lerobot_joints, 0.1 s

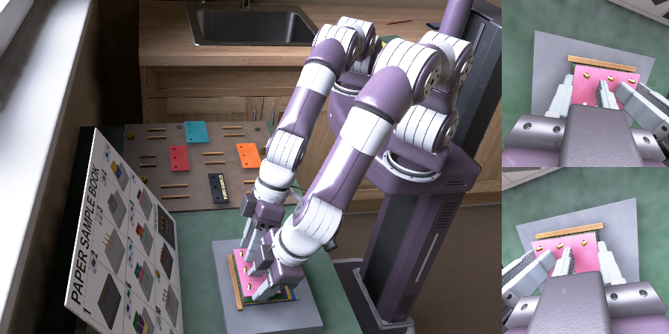R joints -54 60 7 56 -8 36 62, 443 302 868, 27 23 -93, -1 -97 -24, 39. L joints 38 18 50 74 35 38 -64, 442 389 867, 28 -23 -93, 0 -97 24, 39. Torso joints 670. Base. Camera 623 941 1555, -20 -79 -59, -98 19 8
{"right_j1.pos": -53.7, "right_j2.pos": 60.4, "right_j3.pos": 7.3, "right_j4.pos": 56.0, "right_j5.pos": -8.2, "right_j6.pos": 35.9, "right_j7.pos": 61.8, "right_grip.pos": 41, "left_j1.pos": 38.1, "left_j2.pos": 18.3, "left_j3.pos": 50.3, "left_j4.pos": 73.6, "left_j5.pos": 35.0, "left_j6.pos": 38.2, "left_j7.pos": -63.8, "left_grip.pos": 41, "t1.pos": 669.5, "forward.pos": 0.0, "left.pos": 0.0, "turn_left.pos": 0.0}

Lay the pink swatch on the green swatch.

{"right_j1.pos": -53.7, "right_j2.pos": 61.0, "right_j3.pos": 7.7, "right_j4.pos": 55.9, "right_j5.pos": -8.0, "right_j6.pos": 34.2, "right_j7.pos": 61.9, "right_grip.pos": 39, "left_j1.pos": 38.0, "left_j2.pos": 19.3, "left_j3.pos": 51.0, "left_j4.pos": 73.1, "left_j5.pos": 36.1, "left_j6.pos": 38.0, "left_j7.pos": -65.0, "left_grip.pos": 39, "t1.pos": 669.6, "forward.pos": 0.2, "left.pos": 0.0, "turn_left.pos": 0.0}
